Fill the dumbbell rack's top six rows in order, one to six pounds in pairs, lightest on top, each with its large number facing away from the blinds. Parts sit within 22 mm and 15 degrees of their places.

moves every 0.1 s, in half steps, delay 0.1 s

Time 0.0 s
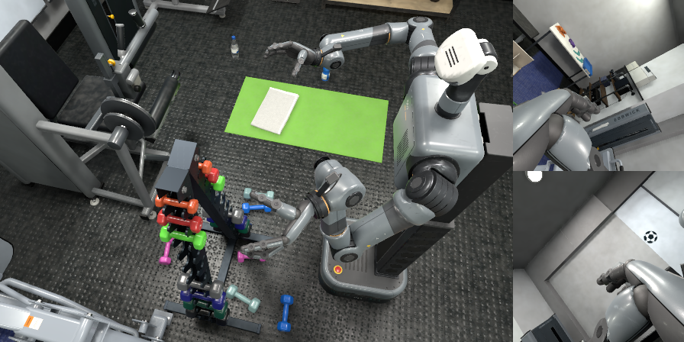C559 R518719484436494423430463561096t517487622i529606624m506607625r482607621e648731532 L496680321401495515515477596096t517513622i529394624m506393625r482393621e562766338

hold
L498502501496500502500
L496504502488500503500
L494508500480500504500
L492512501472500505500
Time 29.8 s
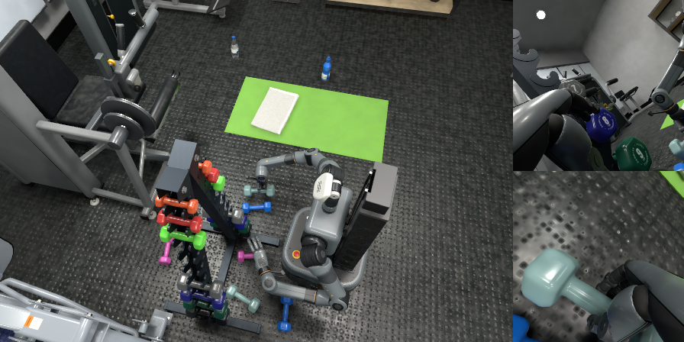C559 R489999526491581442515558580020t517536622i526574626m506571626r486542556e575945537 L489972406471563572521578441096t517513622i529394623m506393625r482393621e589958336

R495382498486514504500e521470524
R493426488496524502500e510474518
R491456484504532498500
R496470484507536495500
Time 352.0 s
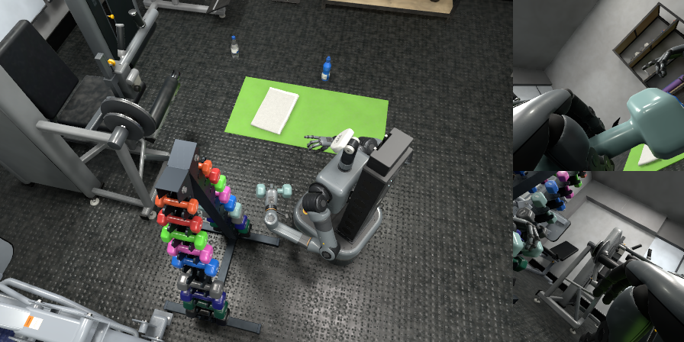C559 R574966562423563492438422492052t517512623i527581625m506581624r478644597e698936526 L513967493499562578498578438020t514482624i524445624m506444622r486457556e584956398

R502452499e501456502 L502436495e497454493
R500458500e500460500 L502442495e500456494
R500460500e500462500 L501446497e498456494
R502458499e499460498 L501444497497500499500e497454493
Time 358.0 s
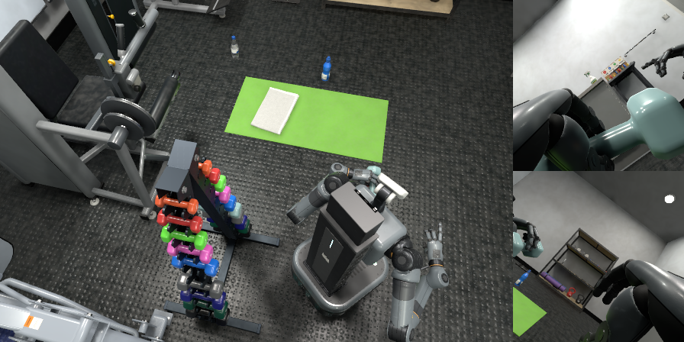C559 R702940405511563577507422563052t517512623i527581625m506581624r478644597e637909294 L651940482576563481440578517020t514482624i524445624m506444622r486457556e542930436

hold
hold
hold
L496486500501500502500 B500500500
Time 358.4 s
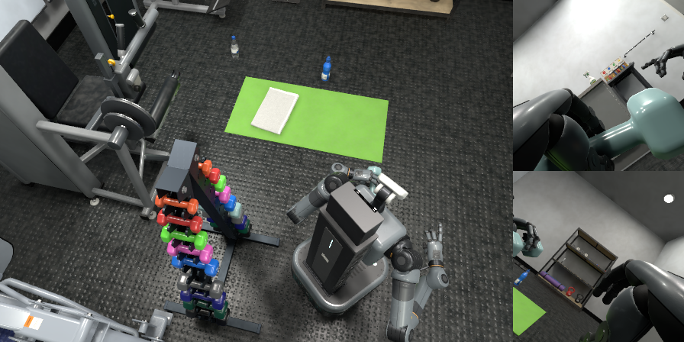C559 R703939405511563577508422563052t517512623i527581625m506581624r478644597e637909294 L651940482576563481440578517020t514482624i524445624m506444622r486457556e542930436

B498500504
B495500512
B491500522
B487500533
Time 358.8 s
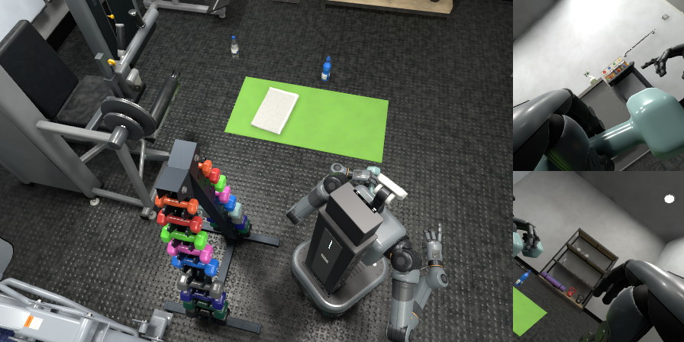C559 R701940406510563577506422563052t517512623i527581625m506581624r478644597e638909293 L648940482576563483439578516020t514482624i524445624m506444622r486457556e539930434

B483499542
R498498501 L493484499 B480499552
B477498560
B474498567
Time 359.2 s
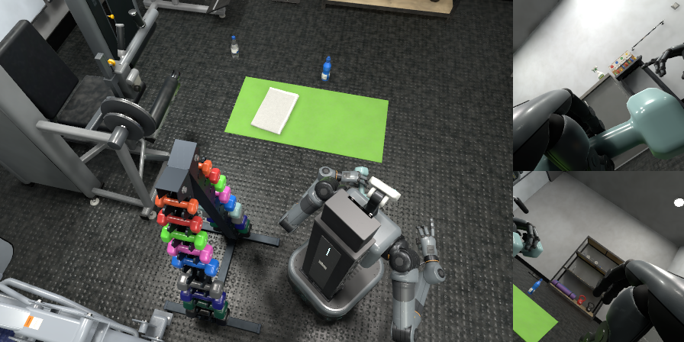C559 R692939413500563578498422563052t517512623i527581625m506581624r478644597e644909294 L630940482577563492437578508020t514482624i524445624m506444622r486457556e528929421

L493484499 B470497574
L493484499 B469497579
B466496584
B465496585
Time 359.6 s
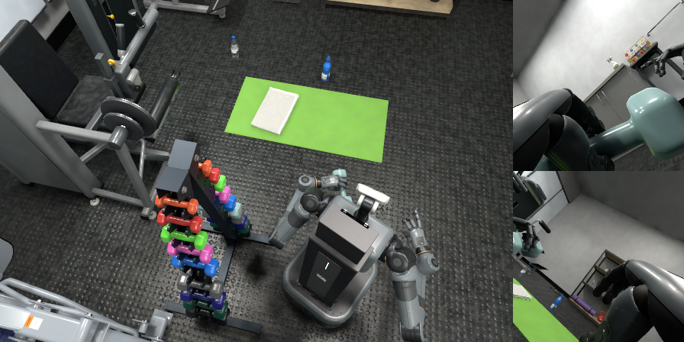C559 R678939422486563576487422562052t517512623i527581625m506581624r478644597e651909295 L604940478577563507437578497020t514482624i524445624m506444622r486457556e517929403

B464496586
B463496586
B462495587
B462495586
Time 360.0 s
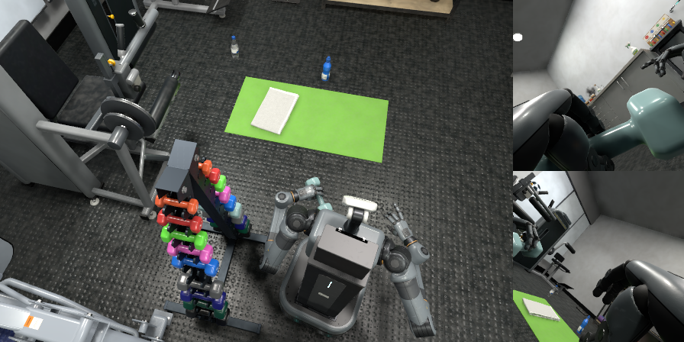C559 R657939429468563571472422557052t517512623i527581625m506581624r478644597e662909300 L571940466573563526440578481020t514482624i524445624m506444622r486457556e506929372

L497484497501498502500 B463495582
B464496577
B465496573
B467496570
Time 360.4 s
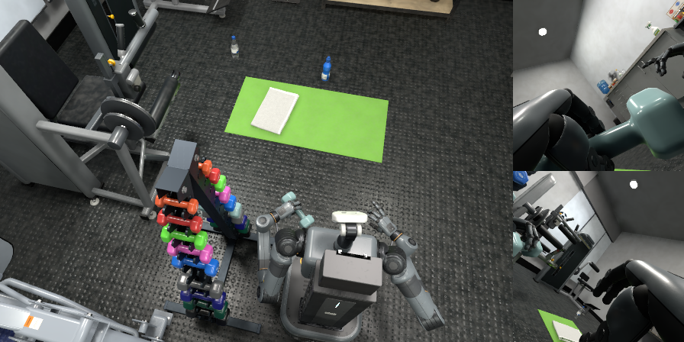C559 R632939431449563559457422547052t517512623i527581625m506581624r478644597e673909309 L539940442563563546448578465020t514482624i524445624m506444622r486457556e503929329

B470496565
B473497558
B476497551
L501484497 B478497545
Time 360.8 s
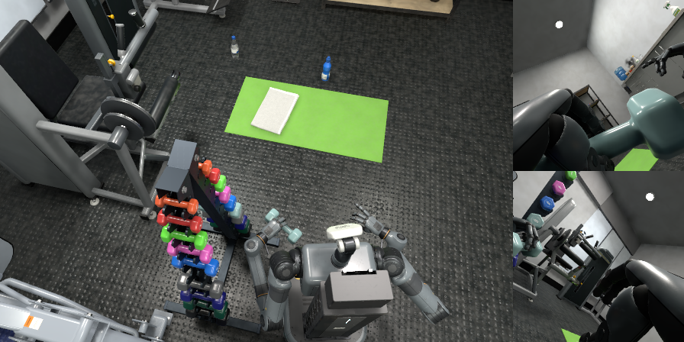C559 R615939428439563548449422538052t517512623i527581625m506581624r478644597e679909316 L522940421553563557455578456020t514482624i524445624m506444622r486457556e508929304

R502500499 B481498540
L501486497498502501500 B485498531
B489498522
R502500499 B493498515
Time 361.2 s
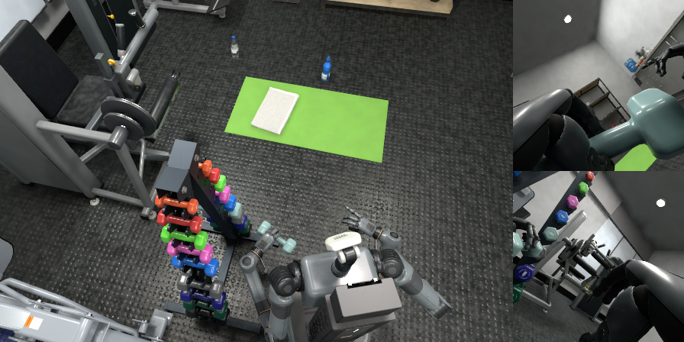C559 R606940425434563542446422532052t517512623i527581625m506581624r478644597e681909320 L515940409547563561460578451020t514482624i524446624m506445622r486457556e512929290

R504498498 B497498508
hold
hold
L500484496
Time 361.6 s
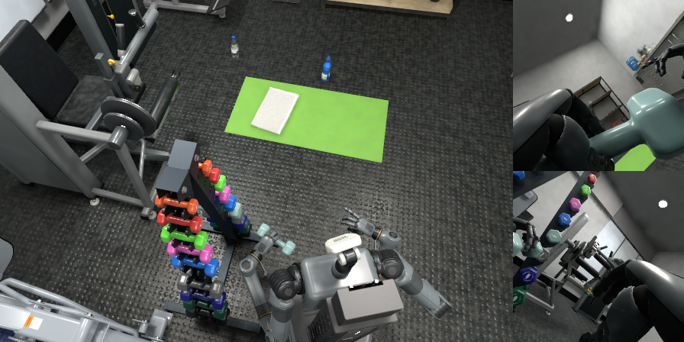C559 R606939424434563541446422532052t517512623i527581625m506581624r478644597e682909320 L514940407547563562460578451020t514482624i524446624m506445622r486457556e513930289

hold
hold
hold
hold
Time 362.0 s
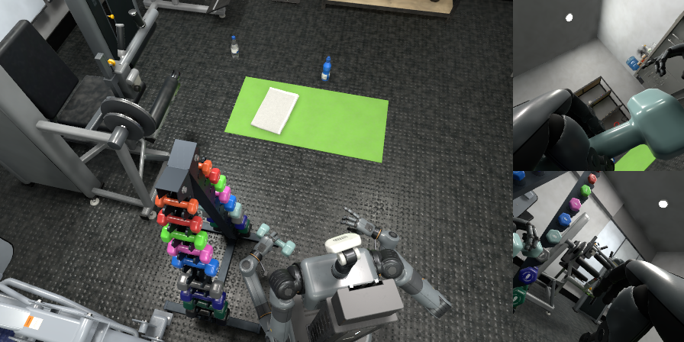C559 R605939424434563541445422532052t517512623i527581625m506581624r478644597e682909321 L514940407547563562460577451020t514482624i524446624m506445622r486457556e513929289

L498484496
hold
L498486494 B500500500
L493478483
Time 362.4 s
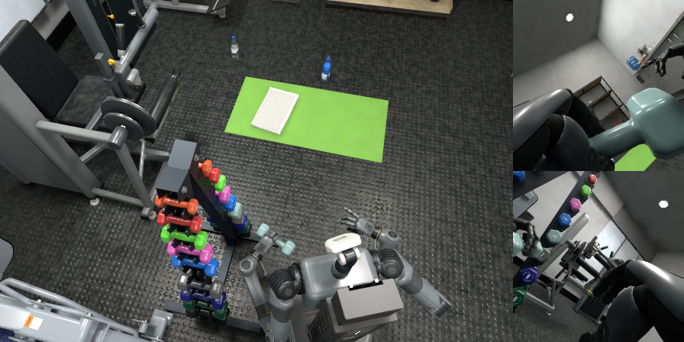C559 R605939424434563541445422531052t517512623i527581625m506581624r478644597e682909321 L514940407546563562460578451020t514482624i524446624m506445622r486457556e513929289

L484466468
L475450450499498503500
L467440436
L462430425499498503500
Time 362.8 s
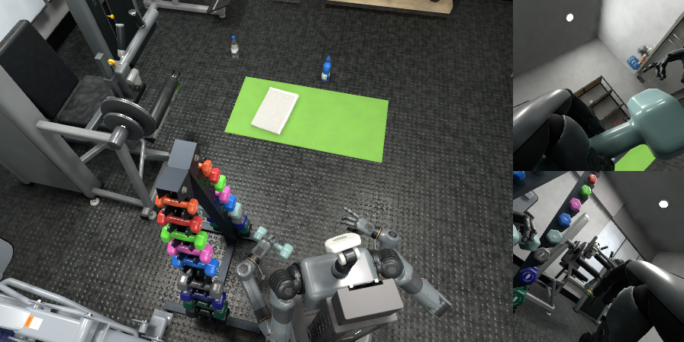C559 R605939424434563541445422531052t517512623i527581625m506581624r478644597e682909321 L509934398545564562460577450020t514482624i524446624m506445622r486457556e514924282

L458426420499498503500
L457430418499498503500
L458436416498498501500e532458467
L459442413499496498500e539460473
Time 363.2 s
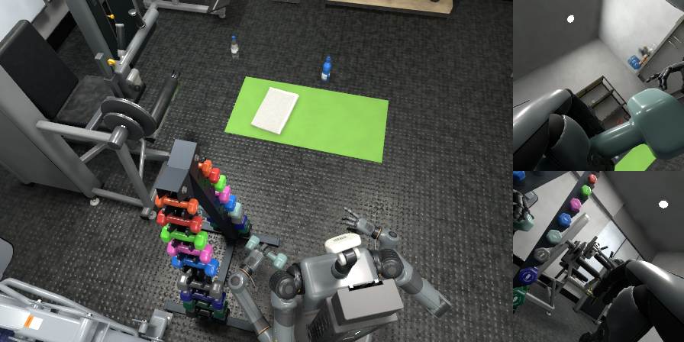C559 R605939424434563541445422531052t517512623i527581625m506581624r478644597e682909321 L500922381543565563460576449020t514482624i524446624m506445622r486457556e520914273

L458448409499494498500e538454471
L458454409499492498500e534454473
L455456408498490496500e536466483
L457460407500490494500e536486498
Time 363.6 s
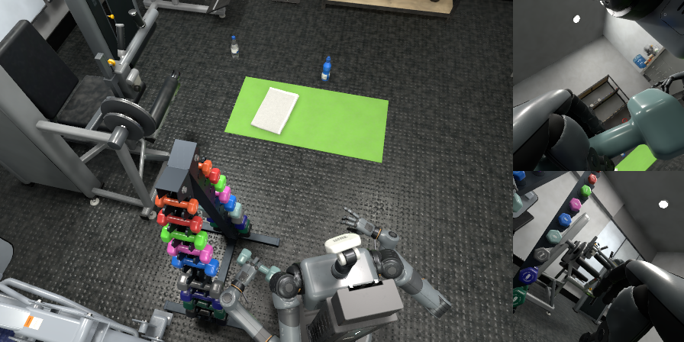C559 R605939424434563541445422531052t517512623i527581625m506581624r478644597e682909321 L492916365541564565464577447020t514482624i524446624m506445622r486457556e526907269

L456464404499490492500e533494501
L457470401497488493500e528498504
L457474403496486491500e520496502
L456478404496484491500e511494500
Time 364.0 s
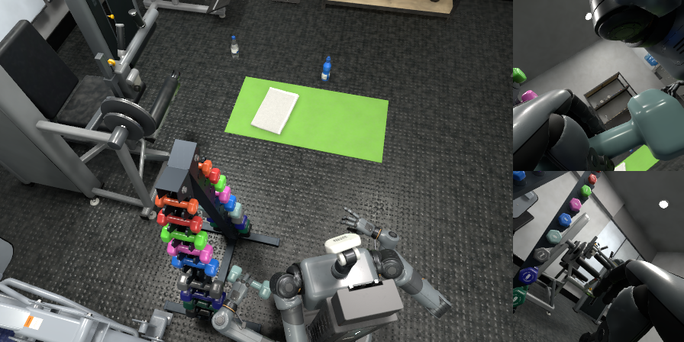C559 R605939424434563541445422531052t517512623i527581625m506581624r478644597e682909321 L483911346539562568473578444020t514482624i524446623m506445622r486457556e534906270

L453480403496484491500e502508504
L447478409494486492500e482524508
L438474418495486493500e463516500
L424470432493490499500e442494485
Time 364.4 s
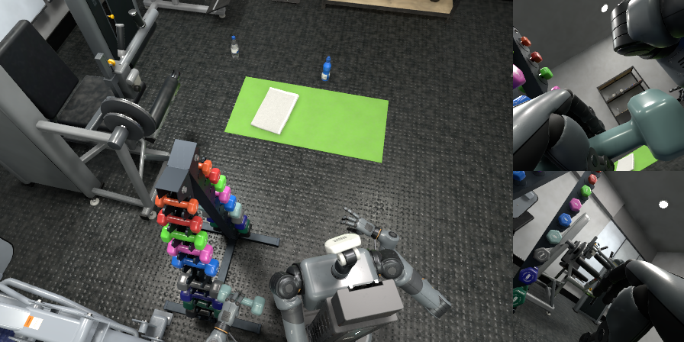C559 R605939424434563541445422531052t517512623i527581625m506581624r478644597e682909321 L470909325534561572486579440020t514482624i524446623m506445622r486457556e532910272

L412468450491494504500e424478478
L404464468490494508500e408490488
L398462480493496509500e402496500
L399462492494498507500e399488503
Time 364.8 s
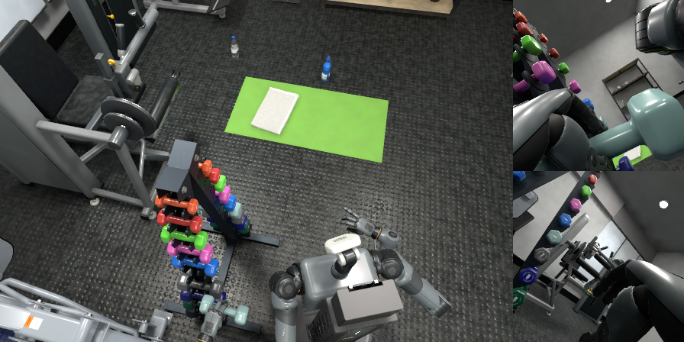C559 R605939424434563541445422531052t517512623i527581625m506581624r478644597e682909321 L450905318530565570486576436020t514482624i524446623m506445622r486457556e514909270

L401460507497498503500e402474504
L404458525502496499500e408476512
L406454539505496496500e410482522
L414456544506498493500e416484528
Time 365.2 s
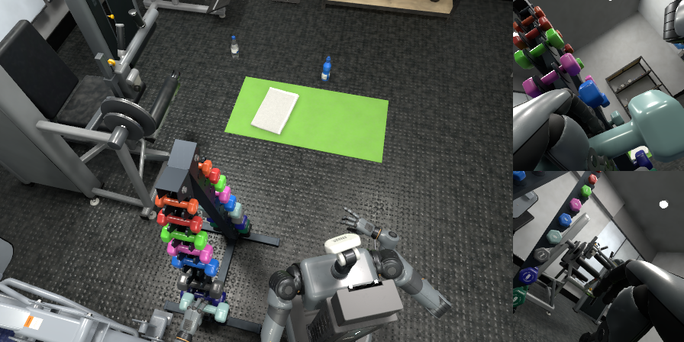C559 R605939424434563541445422531052t517512623i527581625m506581624r478644597e682909321 L430900322530563571487577437020t513482624i524446623m506445622r486457556e494906274

L425458544507498491500e426484531
L440462538506498493500e441484529
L455468527505498496500e456488525
L474472515e475488513
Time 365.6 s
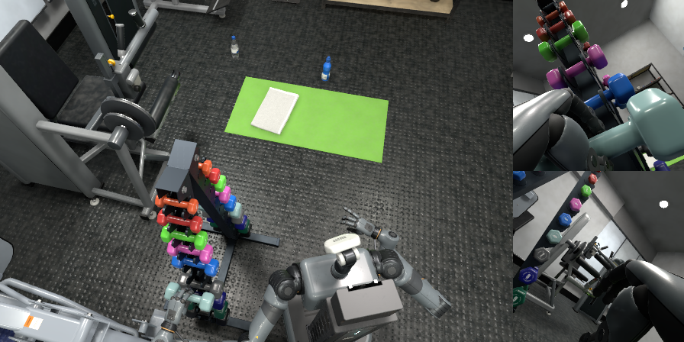C559 R605939424434563541445422531052t517512623i527581625m506581624r478644597e682909321 L417896331534557575493581442020t513482624i524446623m506444622r486457556e481905281

Le491492504
L499480498e499492498
Le500492496
hold
